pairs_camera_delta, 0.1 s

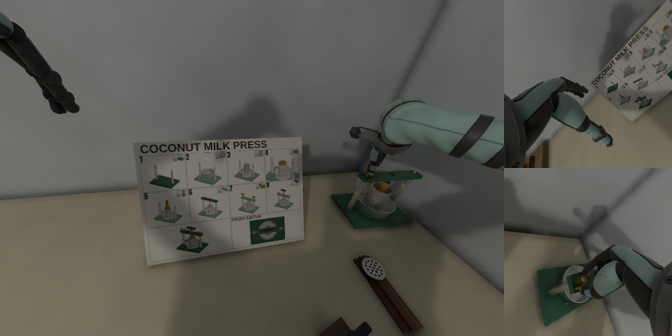R 351 6 502, -7 81 58, 68 -39 62, 10, tips 4 24 103, 15 55 105, 5 37 61. L -204 -45 153, -6 82 57, 20 57 -80, 81, tips 13 10 103, 18 -89 104, 3 -90 105. Base. Camera 453, 6 -82 -57

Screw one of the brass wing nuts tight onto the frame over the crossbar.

R: position x=+1 y=+0 z=-1 rotation rx=-0.2 ry=-5.1 rz=-4.1 grip=+2 thumb thumb_x=+8 thumb_y=-2 thumb_z=+1 index index_x=-1 index_y=+2 index_z=+0 middle middle_x=+0 middle_y=+0 middle_z=-1 | L: position x=+0 y=+0 z=+0 rotation rx=+0.0 ry=+0.0 rz=-0.1 | base forward=+0 left=+0 turn_left=+0.0
